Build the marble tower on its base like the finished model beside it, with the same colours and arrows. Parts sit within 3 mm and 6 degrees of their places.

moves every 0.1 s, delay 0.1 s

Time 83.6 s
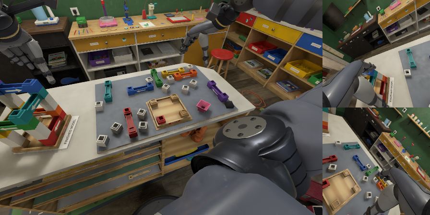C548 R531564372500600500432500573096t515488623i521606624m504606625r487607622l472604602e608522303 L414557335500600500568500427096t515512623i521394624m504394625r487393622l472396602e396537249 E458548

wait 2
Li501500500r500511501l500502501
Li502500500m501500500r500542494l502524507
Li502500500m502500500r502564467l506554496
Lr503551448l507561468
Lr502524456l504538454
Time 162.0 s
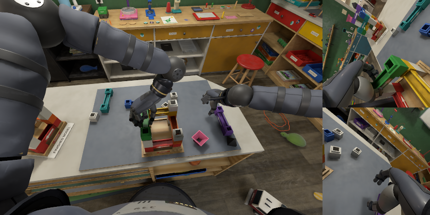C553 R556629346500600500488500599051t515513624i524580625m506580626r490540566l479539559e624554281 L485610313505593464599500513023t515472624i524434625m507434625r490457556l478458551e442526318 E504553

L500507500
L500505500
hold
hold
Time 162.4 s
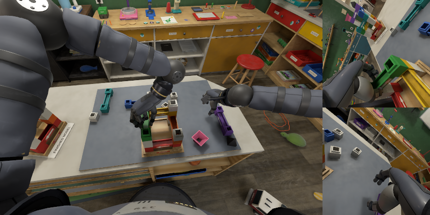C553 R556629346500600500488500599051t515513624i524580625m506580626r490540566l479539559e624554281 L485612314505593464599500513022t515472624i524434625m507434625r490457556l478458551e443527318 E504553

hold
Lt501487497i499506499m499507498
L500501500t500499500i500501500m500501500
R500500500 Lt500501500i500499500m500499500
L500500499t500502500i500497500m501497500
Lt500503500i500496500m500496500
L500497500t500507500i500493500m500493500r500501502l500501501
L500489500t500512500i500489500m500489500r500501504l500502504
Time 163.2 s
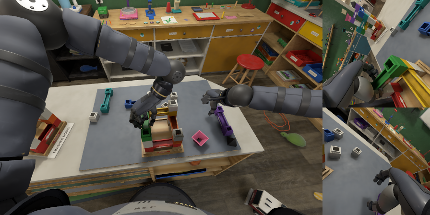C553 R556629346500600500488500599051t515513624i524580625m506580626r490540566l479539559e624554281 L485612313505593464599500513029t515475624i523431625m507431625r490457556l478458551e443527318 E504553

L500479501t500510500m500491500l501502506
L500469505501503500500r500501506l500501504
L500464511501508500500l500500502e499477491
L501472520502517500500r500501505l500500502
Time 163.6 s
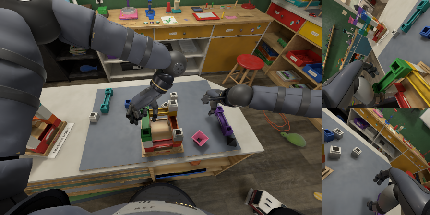C553 R556629346500600500488500599051t515513624i524580625m506580626r490540566l479539559e624554281 L485603314504593464599500511050t515486624i523421625m507421625r490459561l478460556e441522316 E504553

L502485528503526499500r500500502
L501496531504530499500r500500502
L501502529505531499500l501500501
L501506527505532499500
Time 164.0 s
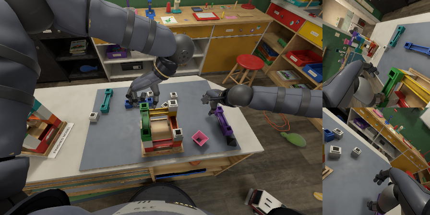C553 R556629346500600500488500599051t515513624i524580625m506580626r490540566l479539559e624554281 L485596326493595468597499477051t515487624i523420625m507420625r490460565l478460558e443518314 E504553

L501508526504532498500l501500501e497497499
L500509526504532498500
L500510527504532497500l500501501
L500511526503531496500e478509502
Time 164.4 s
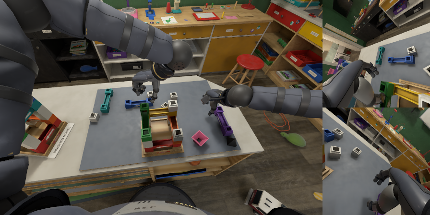C553 R556629346500600500488500599051t515513624i524580625m506580626r490540566l479539559e624554281 L485599338483596480575500434051t515487624i523420625m507420625r490460566l479460559e442517314 E504553

R497500502 L500510526502531496500e471515503
R486500512 L499510526502532496500e470513501
R474500523500499500500 L499510526502532496500e470508498
R464502532 L498510527502531495500e469510497
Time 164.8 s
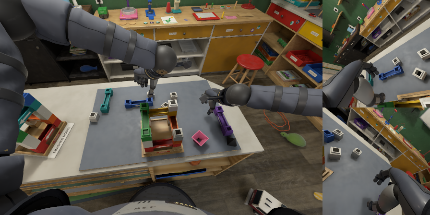C553 R554629349500600500488500599051t515513624i524580625m506580626r490540566l479539559e622554284 L485603351481598492536499407051t515487624i523420625m507420625r490460566l478461559e431521315 E504553

R457502538500498500500 L498511527501531495500e468512496
R454502539500497500500 L498512526500532495500e470513495
R455503539500497500500 L499512526499532495500e472514495
R459505536501498500500 L499514525499531495500e478517497
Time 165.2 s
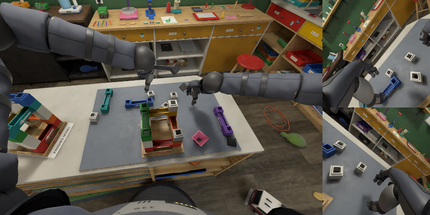C553 R536630364500600499485501599051t515513624i524580625m506580626r490540566l479539559e605555300 L484607363486599501488500401051t515487624i523420625m507420625r490460566l478461559e418526313 E504553

R464508532501498500500 L499517523499531495500e482518498
R475512522 L499518519498529496500
R485513513 L499517517498526496500
R493511507 L500517514498524496500
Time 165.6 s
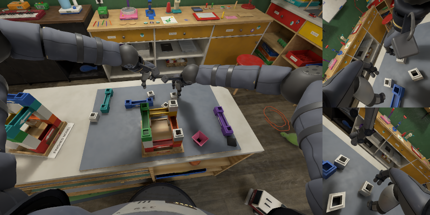C553 R520634377500600499482501598051t515513624i524580625m506580626r490540566l479539559e588559309 L484614373492600504445499417051t515487624i523420625m507420625r490460566l478461559e412533312 E504553

R497506504 L501517513499523497500e495535504
L500519512499523498500e495547503
Re500501500 L498524510498523499500e500554503
R501500499 L498529509498523499500
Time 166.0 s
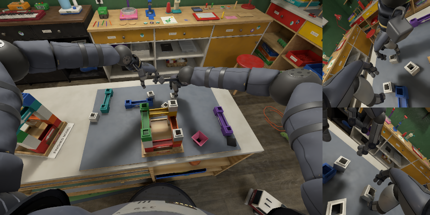C553 R518637380500600500482500598051t515513624i524580625m506580626r490540566l479539559e584561311 L485622379498600502419500441051t515487624i523420625m507420625r490460566l478461559e410548314 E504553

L500531506499519498500
L501529503500511499500
L500519500500504500500
hold
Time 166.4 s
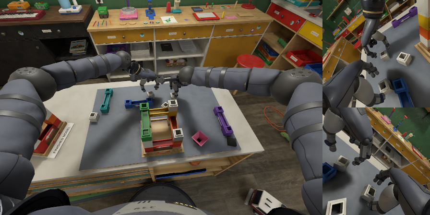C553 R518637379500600500482500598051t515513624i524580625m506580626r490540566l479539559e584561310 L484635382500600500407500464051t515487624i523420625m507420625r490460566l478461559e414566315 E504553

hold
L500500500
hold
R500503500t500505500i500495500m500494500
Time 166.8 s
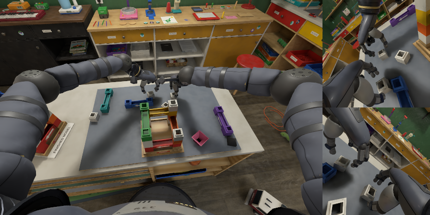C553 R518636380500600500482500598051t515513624i524580625m506580626r490540566l479539559e584561310 L484636382500600500406500465051t515487624i523420625m507420625r490460566l478461559e415567315 E504553

R500513500
R500521500500499500500t500505500i500495500m500494500
R500519500t500504500i500495500m500494500
R500513500t500504500i500495500m500494500e497505500
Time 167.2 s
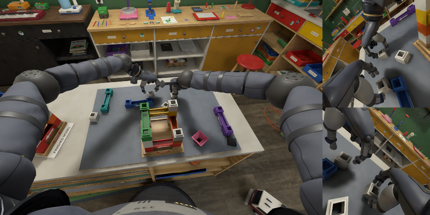C553 R518643380500600500481500598040t515518624i524575625m506573626r490540566l479539559e583564310 L484636382500600500406500465051t515487624i523420625m507420625r490460566l478461559e415567315 E504553

Rt500504500i500495500m500494500e497500501
Rt500504500i500495500m500494500
Rt499500500i500495500m500499499
Rt500506499i500498499m500496498 L500500500
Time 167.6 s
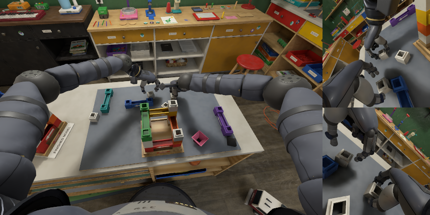C553 R518645380500600500481500598033t515520625i524569626m506568626r490540566l479539559e582566310 L484637382500600500406500465051t515487624i523420625m507420625r490460566l478461559e415567315 E504553

R500500500t501517496i499495498m500493496r500500497l500500498
Rt503526493i499491497m500489496
Rt503526493i498489498m500488496r500500497l501500497
Rt502525493i499489497m499487496r500500497
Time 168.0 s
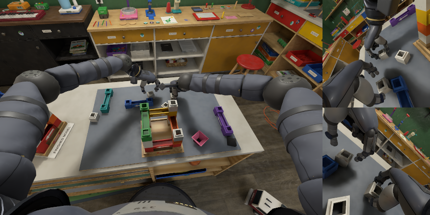C553 R518645380500600500481500598031t515522624i524569625m506567625r490540564l478539558e582566310 L484637382500600500406500465051t515487624i523420625m507420625r490460566l478461559e415567315 E504553

Rr500500497l501501498
Rr500500497l501500498
R500494500r500500497l500500498
R501479499
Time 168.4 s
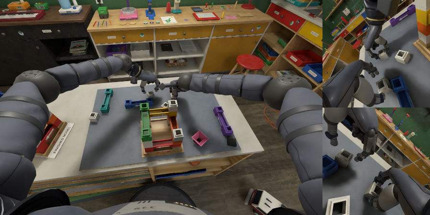C553 R518645380500600500481500598030t515522624i524568625m506567626r490540561l479540555e582566310 L484637382500600500406500465051t515487624i523420625m507420625r490460566l478461559e415567315 E504553

R503464495500499500500r500501497l500500498
R508456483500494500500e527472492
R514457472500488500500e537469486
R517464466500480500500r500501499l500501498e540473480 Le500501500
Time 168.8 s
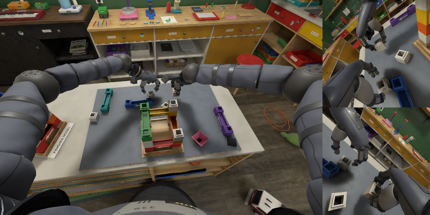C553 R521629375500600500475500597030t515522624i524568625m506567626r490541558l479540553e589557309 L484636382500600500406500465051t515487624i523420625m507420625r490460566l478461559e415567315 E504553

R518471464499474500500e540477476
R518476463499471500500e538482474 Le501497501
R517479461499470500500r500501499l500501499e534485473
R514480460499470500500
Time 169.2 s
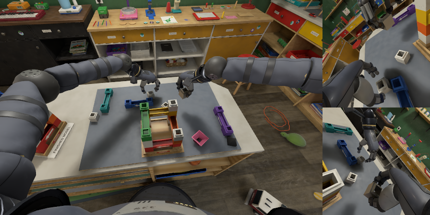C553 R528617359500600501440500580030t515522624i524568625m506567626r490541557l478541551e606547299 L484636382500600500406500465051t515487624i523420625m507420625r490460566l478461559e415567315 E504553

R509481458499471501500
R503482457499471501500
R497484456499470500500
R490486456499470500500
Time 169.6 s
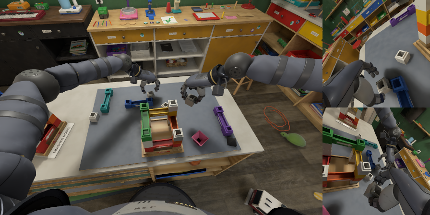C553 R531608340500600500412500547030t515522624i524568625m506567626r490542556l478542551e618544288 L484636382500600500406500465051t515487624i523420625m507420625r490460566l478461559e415566315 E504553

R484489457499470500500e500500500
R480491458499471500500
R477493459500472500500
R476497460499476500500
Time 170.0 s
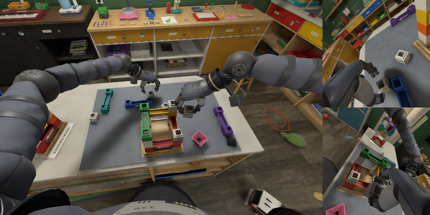C553 R524604321500600500400500504030t515522624i524568625m506567626r490542556l478542551e619545287 L484637382500600500406500465051t515487624i523420625m507420625r490460566l478461559e415567315 E504553

R479501465499482500500e489501512
R484508474499490500500e492501509
R490512483500496500500e494503506
R496508493e499504502
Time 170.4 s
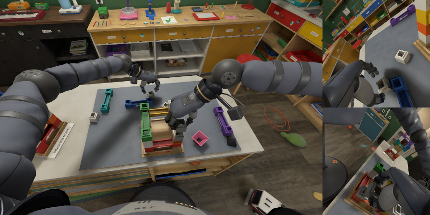C553 R516605308500600500402501481030t515522624i524568625m506567626r490542556l478542551e615546292 L484637382500600500406500465051t515487624i523420625m507420625r490460566l478461559e415567315 E504553

Re500502500
hold
R500500500
R500500500 L500503500t500495500i500505500m500505500
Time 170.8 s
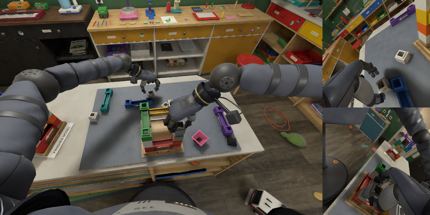C553 R516606307500600500402500481030t515522624i524568625m506567626r490542556l478542551e614546292 L484636382500600500406500465051t515487624i523420625m507420625r490460566l478461559e415566315 E504553

R500505499500499500500 L500514500
R500508499500498500500 L500521500t500495500i500505500m500505500
R500509500 L500519500t500496500i500505500m500505500
R500508500 L500512500t500496500i500505500m500505500
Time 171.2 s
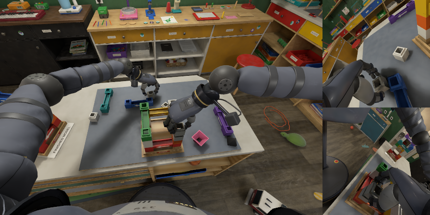C553 R516609307500600500402500479030t515522624i524568625m506567626r490542556l478542551e614547293 L484643382500600500406500465041t515482624i523426625m507426625r490460566l478461559e416570315 E504553

R500507499 L500505500t500496500i500505500m500505500
R500506499 Lt500496500i500505500m500505500
R500504500 Lt500501500i500505500m500506500
Lt501494499i500503499m500503499
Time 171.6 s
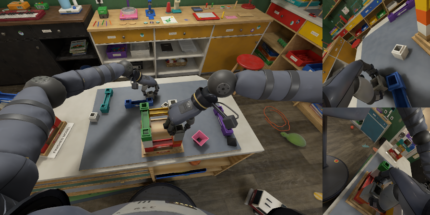C553 R516611307500600501402500479030t515522624i524568625m506567626r490542556l478542551e614549293 L484645382500600500406500465034t515479625i524431626m507431626r490460566l478461559e417572315 E504553

Lt501483496i499506498m499506497r500500497l501499498
Lt502473493i499508497m499508496
Li499510497m499510496r500500497l501500497
Lt502475493i499512497m500512496r500500497l500500498
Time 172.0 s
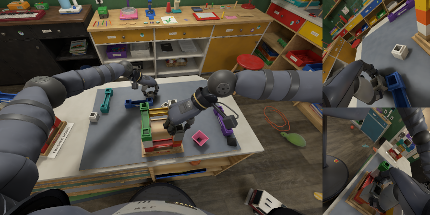C553 R516611307500600501402500479030t515522624i524568625m506567626r490542556l478542551e614549293 L484645382500600500406500465031t515477624i524431625m506431625r490460563l479460558e417572315 E504553

Lt502476493l500500498
Lr500500497l500500498
Rt501516496i499493498m500492497r500501500 L500495500r500500497l501499498
Rt500504500i500498500m500498500r500501500 L500478500
R500501500t500499500i500501500m500501500r500499500 L500461500r500499497l500499498e491474502
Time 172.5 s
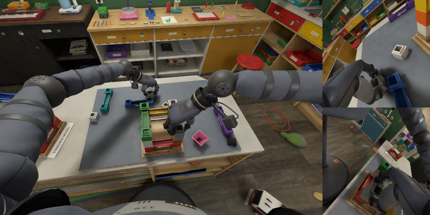C553 R516611307500600501402500479031t515522624i524569625m506567625r490543556l478542550e614549293 L484643382500600500406500465031t515477624i524432625m507431625r490460559l479460554e417571315 E504553

R500500499t500498500i500502500m500502500r500499500 L501449498e488467500
R501499499t500497500i500504500m500504500 L500445489500501500500e483467497
Rt500496500i500506500m500507500r500500501l500500501 L499451472500503500500r499499499l500499498e473469490
R500496500t500493500i500509501m500511500r500500503l501498503 L498459457500506500500e469474486
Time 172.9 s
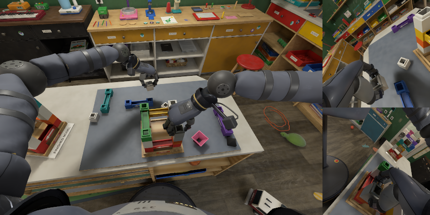C553 R516612306500600500402500479037t515519625i524572625m506571626r490542556l478542550e613549293 L484621378500600501406501466031t515477624i524432625m507431625r490459557l479459552e411559314 E504553

R499487500t500495500m500508500r500499503l500499504 L498464449500508500500e470478483
R500477502t500498500i500504500r500499507l501498506 L498465448500509500500r500499499e471480481
R501468507500499500500 L498468447499509500500e474484481
R502465517500497499500l500500503 L499469448499509500500e478485482
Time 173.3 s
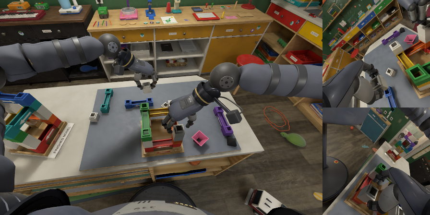C553 R516604307500600501402500479051t515514625i524580626m506580626r491541562l478539556e614547293 L483605356500600501403501477031t515477624i524432625m507431625r490458556l478458551e397548307 E504553

R503471533500493499500r499500502l500500502 L499474451499508499500e480487482
R505480548500489500500r500500502l500500502 L498482457499506499500
R506489556500487501500e476504520 L499497469499504500500
R506497558500486500500e470505523 L500508481
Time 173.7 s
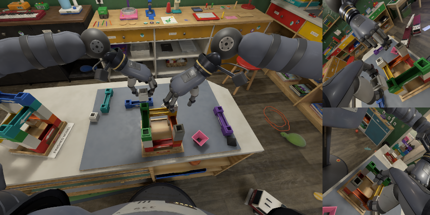C553 R518593324500600501406501467051t515514625i524580625m506580626r490541565l478539559e610544296 L483595336501600502401501487031t515477624i524432625m507431625r490458556l478458551e389543299 E504553

R506504558500486500500e464507525 L500508492
R505511555500487500500e461510524
R505523549500487500500e458516523 L500500500
R504536541500487500500e457521519
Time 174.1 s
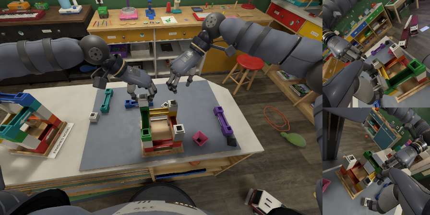C553 R520596348499600500415499448051t515514625i524580625m506580626r491541566l478539559e595548306 L483598332501600501401501488031t515477624i524432625m507431625r490458556l478458551e387543297 E504553

R503548527501487499500e463524513
R502554515501487499500e468527509
R501552506501489499500e476525504
R501545501501492499500e483524501
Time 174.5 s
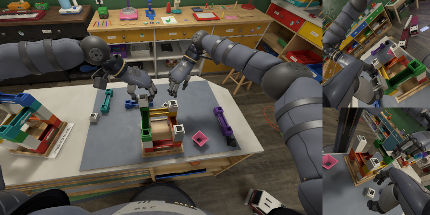C553 R521617359499600499427499432051t515514625i524580625m506580626r491541566l478539559e578558313 L483598332501600501401501488031t515477624i524432625m507431625r490458556l478458551e387543298 E504553

R501535500501495500500e488518500
R501526499e493511501
R500513499e498506500
R500503500
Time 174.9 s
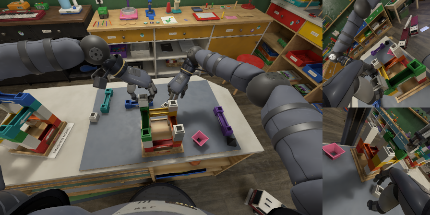C553 R521630359500600499431499427051t515514625i524580625m506580626r491541566l478539559e571566313 L483598332501600501401501488031t515477624i524432625m507431625r490458556l478458551e387543298 E504553

hold
hold
L500505499
L501509499500499500500
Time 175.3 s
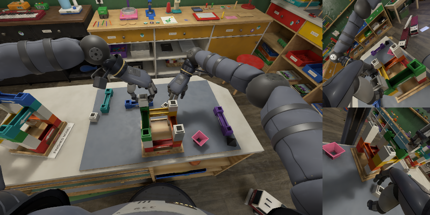C553 R521631359500600500431499427051t515514625i524580625m506580626r491541566l478539559e572567313 L483598332501600501401501488031t515477624i524432625m507431625r490458556l478458551e387543298 E504553

L501509499
R500500500 L500508499501499500500
L500508499
L500507500
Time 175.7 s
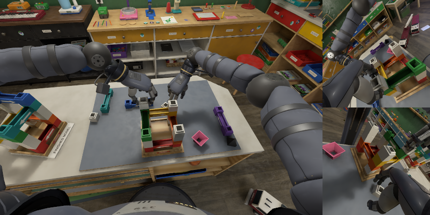C553 R521631359500600500431500428051t515514625i524580625m506580626r491541566l478539559e572567313 L483602332501600501401501487031t515477624i524432625m507431625r490458556l478458551e387545298 E504553

L500504500
hold
hold
R487500501 Lt502488498i499506499m500506498
R475500502 L500502500t501500500i500500501m500501500
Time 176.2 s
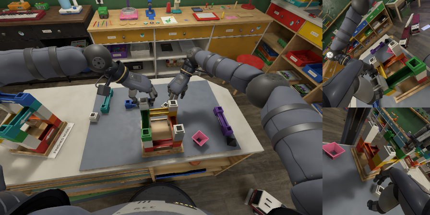C553 R521631359500600500431500428051t515514625i524580625m506580626r491541566l478539559e572567313 L483603332501600502401501487030t515477624i524432625m507432625r490458556l478458551e387545298 E504553

R469503503 Lt500501500i500498500m500498500
R470507503 L499501500t500502500i500497500m500497500
R479513501 L500499500t500503500i500496500m500496500
R490516500 L500496500t500507500i500493500m500492500r500501502l500501501
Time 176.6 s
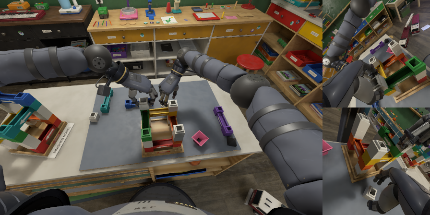C553 R509632360500600499431499428051t515514625i524580625m506580626r491541566l478539559e559569314 L483603332501600501401501487035t515479624i524429625m507429625r490458556l478458551e387545298 E504553

R497510500 L501488500t500505500r500503503l501503503
L500479501i500496500r500502506l500501504
R500500500 L497471506i500498500l500501503
L492467514r500500503l500499504e500489498
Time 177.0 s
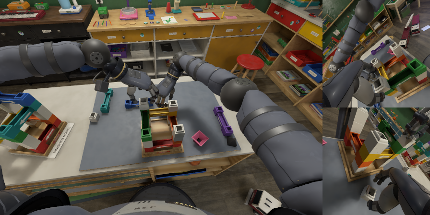C553 R506637360500600500431499428051t515514625i524580625m506580626r491541566l478539559e555571313 L483598332501600502401501487048t515485624i524423626m507422625r490460559l478460553e387544297 E504553

L484478530499501500500r500500502l501501504e502494501
L477493545r500500502l501501504e505502505
R500501501500500499500 L473507550500502500500r500500502
R500500501 L471515548r500500502
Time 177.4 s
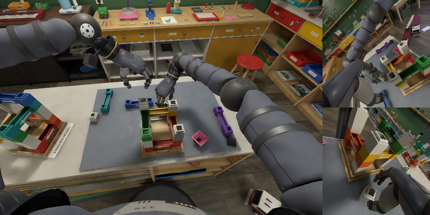C553 R506637360500600500431500427051t515514625i524580625m506580626r491541566l478539559e555571313 L476589345501600501401501488049t515485624i524422626m507421625r490460563l479461558e388542298 E504553

L468521543500502501500r500500502
L464526537
L461530528500501500500e501514502
L458534521500502500500e498514499
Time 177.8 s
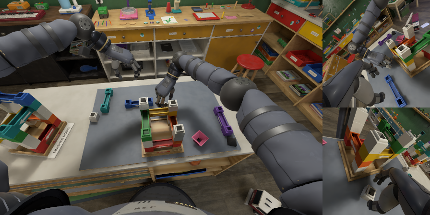C553 R506636360500600500431500428051t515514625i524580625m506580626r491541566l478539559e554571313 L462597364501600500400501490049t515485624i524422626m507421625r490460566l479461559e390549301 E504553

L456536513e495515496
Re501498500 L455537507501501501500
L456537505501502501500
L458538504
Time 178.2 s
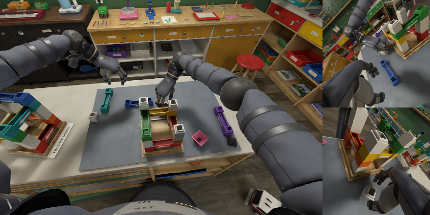C553 R506636360501600500431500428051t515514625i524580625m506580626r491541566l478539559e555570313 L442613370501600500400501493049t515485624i524422626m507421625r490460566l479461559e389555300 E504553

L462538503500501501500
L469534502
L479530501500501500500
L487524501
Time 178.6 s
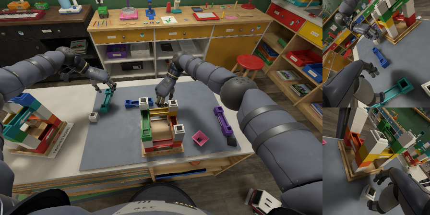C553 R506637360500600500431500428051t515514625i524580625m506580626r491541566l478539559e554570313 L426630372500600500400500495049t515485624i524422626m507421625r490460566l479461559e389563299 E504553

L494514501
L499504500500500501500
hold
hold
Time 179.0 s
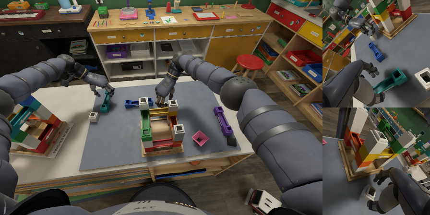C553 R506637360500600500431500428051t515514625i524580625m506580626r491541566l478539559e554570313 L422637372500600500400500495049t515485624i524422626m507421625r490460566l479461559e391567300 E504553

R500512499500500501500t500504500i500496500m501495499
R500522500t500505500i500495500m501494499
R500521500t500505500i500495500
R500513500t500505500i500495500m500495500
